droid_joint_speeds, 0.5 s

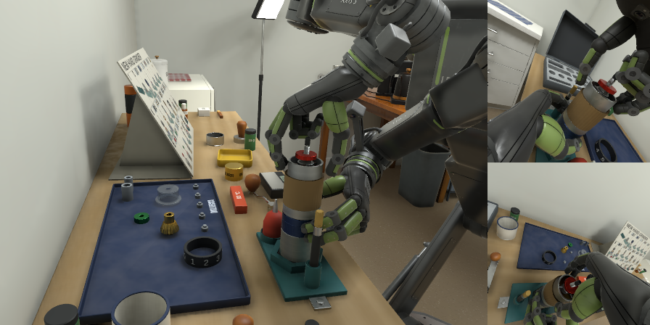R joints 100 -3 -97 75 71 -106 124, 523 25 166, 1 0 -100, 64 -77 0, 55, tips 15 12 125, 24 81 125, 7 82 126, -10 40 66, -21 39 60. L joints 89 -1 -128 101 31 -109 -144, 520 25 73, 90 -22 -38, -24 -97 0, 47, tips 15 -16 124, 24 -77 125, 7 -78 125, -10 -42 56, -22 -42 51. Torso joints 371. Base. Camera 859 405 350, -49 -80 -35, -86 51 3

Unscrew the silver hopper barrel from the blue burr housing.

[-0.07, -0.19, 0.05, -0.43, 0.10, -0.25, 0.37, 0.43, 0.000, 0.000, 0.000, 0.000, 0.000, 0.000, 0.000, 0.000, 0.000, 0.000, 0.000, 0.000, 0.000, 0.000, 0.000, 0.00, 0.00, 0.00, 0.00, 0.00, 0.00, 0.00, 0.66, 0.000, 0.000, 0.000, 0.000, 0.000, 0.000, 0.000, 0.000, 0.000, 0.000, 0.000, 0.000, 0.000, 0.000, 0.000, 0.000, 0.000, 0.000, 0.000]
